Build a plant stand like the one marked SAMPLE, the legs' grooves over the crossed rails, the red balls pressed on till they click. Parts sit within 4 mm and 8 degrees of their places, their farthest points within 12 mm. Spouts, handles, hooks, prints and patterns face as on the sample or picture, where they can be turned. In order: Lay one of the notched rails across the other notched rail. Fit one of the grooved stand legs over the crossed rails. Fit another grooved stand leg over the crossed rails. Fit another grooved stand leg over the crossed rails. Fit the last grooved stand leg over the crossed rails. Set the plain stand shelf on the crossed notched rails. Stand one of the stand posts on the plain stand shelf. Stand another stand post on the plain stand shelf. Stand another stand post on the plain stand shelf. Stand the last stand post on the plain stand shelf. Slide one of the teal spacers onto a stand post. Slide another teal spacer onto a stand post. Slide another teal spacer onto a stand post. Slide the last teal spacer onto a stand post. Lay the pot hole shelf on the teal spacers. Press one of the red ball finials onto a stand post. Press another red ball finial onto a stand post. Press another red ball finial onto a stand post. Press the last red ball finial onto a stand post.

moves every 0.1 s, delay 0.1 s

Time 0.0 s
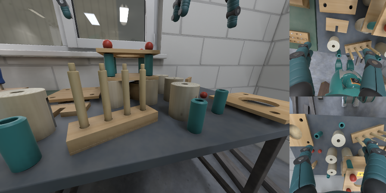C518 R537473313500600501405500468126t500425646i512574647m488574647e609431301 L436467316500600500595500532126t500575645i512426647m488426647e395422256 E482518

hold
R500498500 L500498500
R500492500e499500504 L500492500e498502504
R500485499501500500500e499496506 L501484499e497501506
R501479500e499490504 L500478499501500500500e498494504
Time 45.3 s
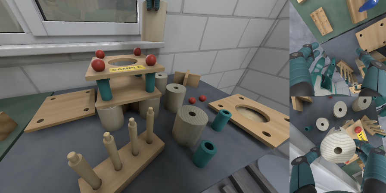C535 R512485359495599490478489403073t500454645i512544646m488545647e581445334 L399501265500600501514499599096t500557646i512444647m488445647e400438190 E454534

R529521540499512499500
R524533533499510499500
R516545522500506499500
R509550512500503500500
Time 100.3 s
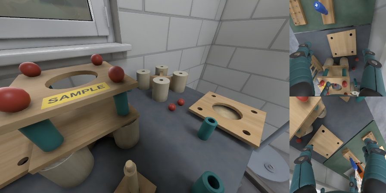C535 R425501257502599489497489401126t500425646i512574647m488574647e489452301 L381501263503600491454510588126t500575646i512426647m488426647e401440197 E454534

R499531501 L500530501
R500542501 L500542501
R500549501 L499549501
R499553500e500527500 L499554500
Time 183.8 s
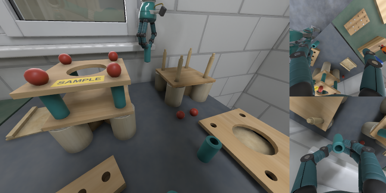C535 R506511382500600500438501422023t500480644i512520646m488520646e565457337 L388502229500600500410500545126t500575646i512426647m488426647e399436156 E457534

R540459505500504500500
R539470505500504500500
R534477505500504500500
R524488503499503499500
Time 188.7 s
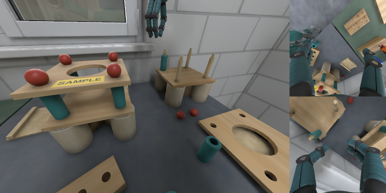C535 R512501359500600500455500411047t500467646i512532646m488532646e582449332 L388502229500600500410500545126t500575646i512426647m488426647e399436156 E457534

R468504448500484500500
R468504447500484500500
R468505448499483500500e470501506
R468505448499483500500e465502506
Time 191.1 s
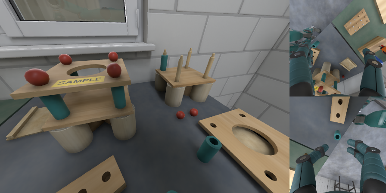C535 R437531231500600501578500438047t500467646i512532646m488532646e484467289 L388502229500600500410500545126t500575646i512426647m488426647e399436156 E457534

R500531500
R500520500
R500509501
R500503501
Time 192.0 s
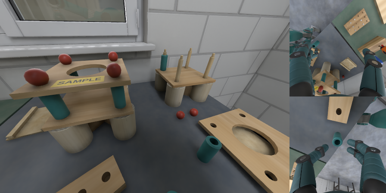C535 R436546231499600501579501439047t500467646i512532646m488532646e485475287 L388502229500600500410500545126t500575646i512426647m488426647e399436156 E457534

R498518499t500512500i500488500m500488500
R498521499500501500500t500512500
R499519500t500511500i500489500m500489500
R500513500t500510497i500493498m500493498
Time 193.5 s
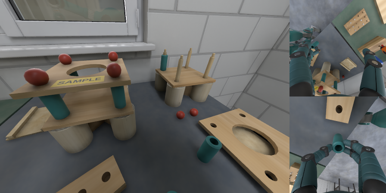C535 R436550231499600501578501438024t500479645i512521647m488521646e485478286 L388502229500600500410500545126t500575646i512426647m488426647e399436156 E457534

R500446500e498467504
R501447501t500520492i500484494m500485495
R504454503500501499500i500483494m500484495
R512465512500505500500t500521491m500483494
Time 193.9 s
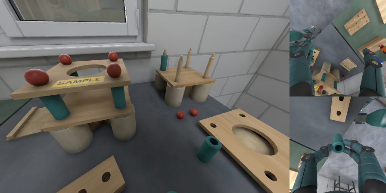C535 R436529231499600501578501438024t500479645i512521647m488520647e484466288 L388502229500600500410500545126t500575646i512426647m488426647e399436156 E457534

R522477521500508500500t500522491i500482494
R532485531500511500500
R539488537500514500500t500524490i500481493m500482493e529493544
R542489540500515499500e535493545
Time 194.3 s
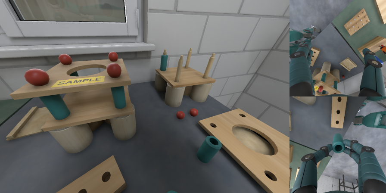C535 R445517239499600501571501430024t500480645i512521647m488520647e490460300 L388502229500600500410500545126t500575646i512426647m488426647e399436156 E457534

R544489541500516499500t500525489i500479492m500480493e539493543
R544489541500516499500t500525488m500480492e543494540
R543490540500515499500t500526488m500479492e547494536
R542489540500515499500t500527487i500478491e551493533
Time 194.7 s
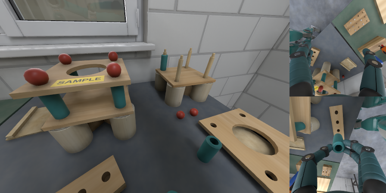C535 R463512257499600501553501415023t500480645i512521647m488520646e507457318 L388502229500600500410500545126t500575646i512426647m488426647e399436156 E457534

R543489541500516499500e556492530
R544490541500516499500
R543488540500515500500
R543489540500515499500
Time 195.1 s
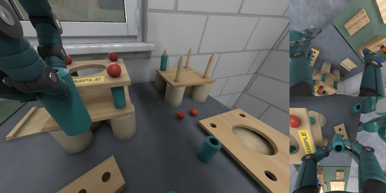C535 R481507275499600500532501405023t500480645i512521647m488520646e531454332 L388502229500600500410500545126t500575646i512426647m488426647e399436156 E457534

R542489541500516499500
R541489542500516499500
R540489544500515499500i500477491m500478491
R538489544500515499500
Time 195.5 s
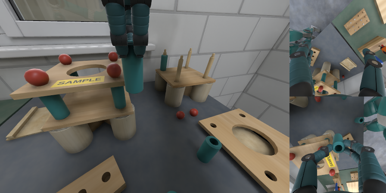C535 R500502293499600500508500400023t500480645i512521647m488520646e561450336 L388502229500600500410500545126t500575646i512426647m488426647e399436155 E457534

R537488545500516500500
R535488547501516500500
R534489548501515499500
R533489549500516499500
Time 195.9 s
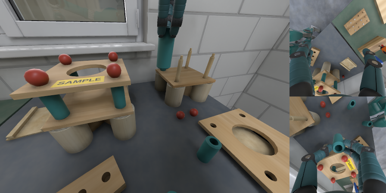C535 R515497313499600500485500401023t500480645i512521647m488520646e589445329 L388502229500600500410500545126t500575646i512426647m488426647e399436156 E457534

R531489549500516499500
R530488550501515500500
R529489550501515500500
R530489551501516499500
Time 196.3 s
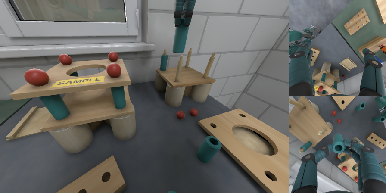C535 R529493334500600499463499407023t500480645i512521647m488520646e603441320 L388502229500600500410500545126t500575646i512426647m488426647e399436156 E457534

R530489552500516499500
R529489551501515500500
R529489550501515500500
R529489551501516499500
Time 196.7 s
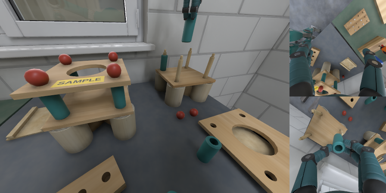C535 R542488357500600499442499418023t500480645i512521647m488520646e605440318 L388502229500600500410500545126t500575646i512426647m488426647e399436155 E457534

R528489550501516499500e487503510
R528489551501515500500
R527489549501514500500
R524491543501513499500
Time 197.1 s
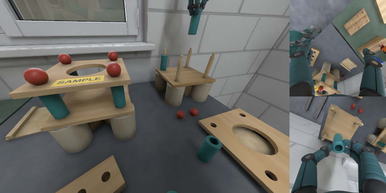C535 R554483379500600500425500434023t500480645i512521647m488520646e600442322 L388502229500600500410500545126t500575646i512426647m488426647e399436156 E457534

R519495535501511499500
R512506524501507500500
R507517514501504500500
R503527506
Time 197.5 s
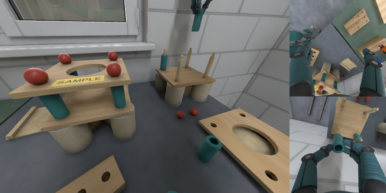C535 R563481394500600500415500447023t500480645i512521647m488520646e591444328 L388501229500600500410500545126t500575646i512426647m488426647e399436155 E457534

R500532502
R499528501
R500518500
R500508500
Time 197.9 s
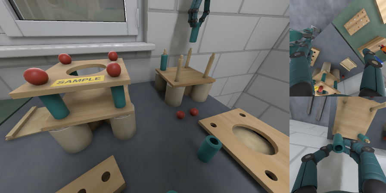C535 R564494396500600500415500448023t500480645i512521647m488520646e593448328 L388501229500600500410500545126t500575646i512426647m488426647e399436155 E457534

hold
hold
hold
hold
R500505499500500501500
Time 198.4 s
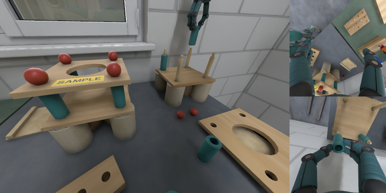C535 R564496396500600500415500448023t500480645i512521647m488520646e594448327 L388501229500600500410500545126t500575646i512426647m488426647e399436155 E457534

R500511499
R501514499500500501500
R500516500
R500520500
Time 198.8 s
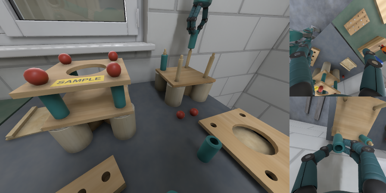C535 R564500395499600500415499448023t500480645i512521647m488520646e595449327 L388501229500600500410500545126t500575646i512426647m488426647e399436156 E457534

R499526500
R500531500
R500533500
R500534500e501507500
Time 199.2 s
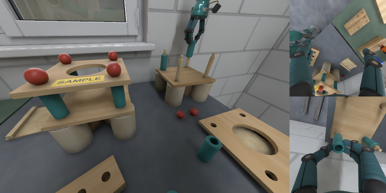C535 R564512395499600500415499448023t500480645i512521647m488520646e596452327 L388501229500600500410500545126t500575646i512426647m488426647e399436156 E457534

R500533500e500506500
R500525500
R500517500
R500509500
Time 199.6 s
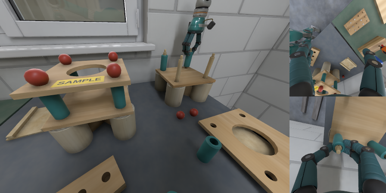C535 R564525395499600500415499448023t500480645i512521647m488520646e596455327 L388502229500600500410500545126t500575646i512426647m488426647e399436155 E457534

hold
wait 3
Rt500514495i500488496m500488496
R499499501t500499500i500499500m500499500
Rt500499500i500501500m500501500
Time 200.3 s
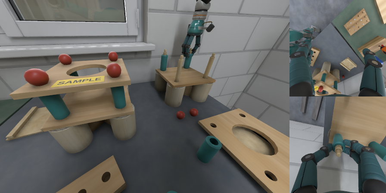C535 R564526395499600500415499448024t500480645i512521647m488520646e596456328 L388502229500600500410500545126t500575646i512426647m488426647e399436156 E457534

Rt500498500i500503500m500503500
Rt500498500i500504500m500504500
R500498500t500493500i500508500m500508500
R500493500t500490500i500509500m500509500
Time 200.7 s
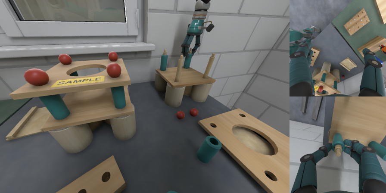C535 R564526395499600500415499448030t500476646i512524647m488523647e596456328 L388502229500600500410500545126t500575646i512426647m488426647e399436156 E457534

R500486500t500492500
R500475499i500503500
R500466499
R500462499
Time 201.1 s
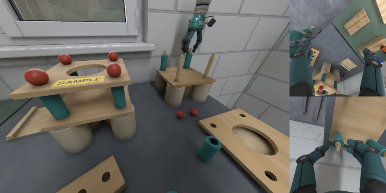C535 R564520395499600500415499448047t500467646i512532647m488532647e596454327 L388502229500600500410500545126t500575646i512426647m488426647e399436156 E457534

R499464498500499500500
R494474491500495500500
R487486481499490499500
R479496470500485499500
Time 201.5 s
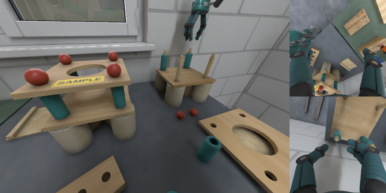C535 R563505394499600501416499445048t500467646i512532647m488532647e597450326 L388502229500600500410500545126t500575646i512426647m488426647e399436156 E457534

R471500462500481500500
R468501455500478500500
R465501452500476500500
R465501452499476500500
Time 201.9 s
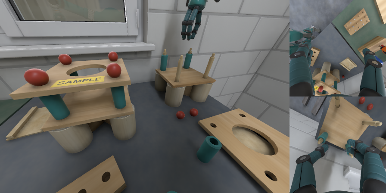C535 R551505378500600501434500425048t500467646i512532647m488532647e602446322 L388502229500600500410500545126t500575646i512426647m488426647e399436156 E457534

R465502451499475500500
R464502451499475500500
R464501451499475500500e492500505
R464501451499475500500e488501508
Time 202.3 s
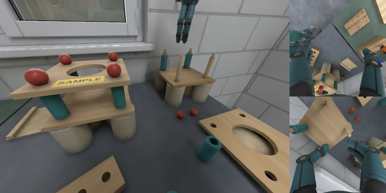C535 R536505357500600501466500406048t500467646i512532647m488532647e603445321 L388502229500600500410500545126t500575646i512426647m488426647e399436156 E457534

R465501451500475500500
R465502452500476500500
R465502452499476500500
R464502451499476500500
